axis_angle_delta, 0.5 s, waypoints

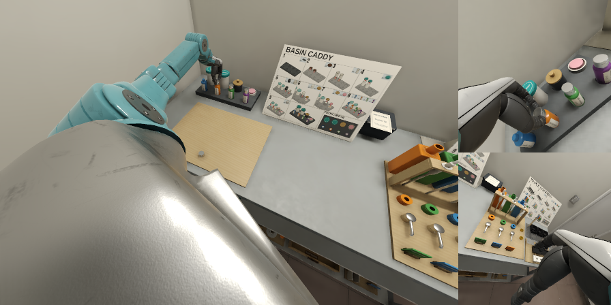R 461 -391 261, 0 -1 -100, 100 0 0, 96, tips 15 -12 123, 21 106 124, 4 106 125. L 478 713 101, 0 0 -100, -87 -50 0, 9, tips 15 -31 124, 16 -64 125, 6 -45 63. Base. Camera 106 59 537, 32 47 -82, 83 -56 0

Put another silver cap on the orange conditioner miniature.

right position: 0.0 0.0 0.0
left position: 0.0 0.0 -0.4; gripper: 0.7; middle: 0.0 0.0 0.0
base: 0.0 0.0 0.0
